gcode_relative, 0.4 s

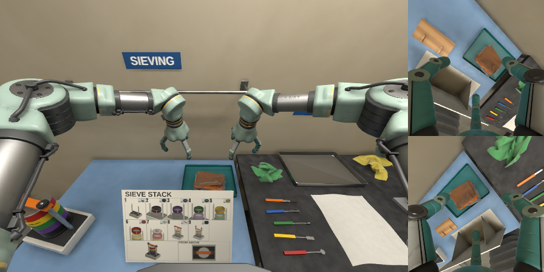R 601 -153 1138, 24 0 -97, -92 -32 -23, 106, tips 0 -61 147, 53 31 147, -53 31 147. L 606 103 1138, 24 -1 -97, 91 -35 23, 106, tips 0 61 147, 53 -31 147, -53 -31 147. Base. Head 0 36. Camera 116 0 1557, 81 0 -59, 0 -100 0

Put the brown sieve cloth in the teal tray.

T1 G91 G1 X-21.7 Y-10.0 Z24.2 A0.1 B1.6 C0.0 S117.8
T1 M100 (thumb) 0.0 -5.2 0.1
T1 M100 (index) 4.4 2.3 0.2
T1 M100 (middle) -4.2 2.2 0.1
T2 G91 G1 X-22.8 Y19.7 Z24.4 A0.0 B1.6 C0.0 S118.5
T2 M100 (thumb) 0.0 5.2 0.1
T2 M100 (index) 4.9 -1.7 0.1
T2 M100 (middle) -5.0 -2.3 0.2
